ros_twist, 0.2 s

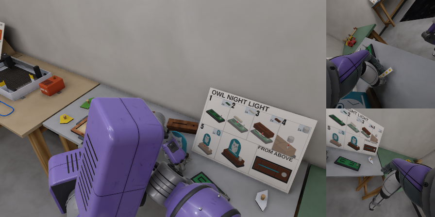R 355 -10 244, 0 0 -100, 100 0 0, 96, tips 15 -12 123, 21 106 124, 4 106 125, -13 107 122. L 419 315 17, 15 5 -99, -30 95 0, 12, tips 15 -31 125, 24 -57 126, 7 -58 126, -10 -40 66. Base. Camera 145 -329 892, 26 74 -62, 94 -35 -2

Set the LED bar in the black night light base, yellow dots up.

right_twist: {linear: {x: 0.000, y: 0.000, z: 0.000}, angular: {x: 0.00, y: 0.00, z: 0.00}}
right_gripper: {position: 0.096}
right_thumb: {thumb_x: 0.000, thumb_y: 0.000, thumb_z: 0.000}
right_index: {index_x: 0.000, index_y: 0.000, index_z: 0.000}
right_middle: {middle_x: 0.000, middle_y: 0.000, middle_z: 0.000}
right_ring: {ring_x: 0.000, ring_y: 0.000, ring_z: 0.000}
left_twist: {linear: {x: 0.000, y: 0.000, z: 0.000}, angular: {x: 0.00, y: 0.00, z: 0.00}}
left_gripper: {position: 0.000}
left_thumb: {thumb_x: 0.009, thumb_y: -0.051, thumb_z: -0.016}
left_index: {index_x: 0.000, index_y: 0.023, index_z: -0.005}
left_middle: {middle_x: -0.001, middle_y: 0.021, middle_z: -0.008}
left_ring: {ring_x: 0.000, ring_y: 0.000, ring_z: -0.014}
cmd_vel: {linear: {x: 0.000, y: 0.000}, angular: {z: 0.00}}
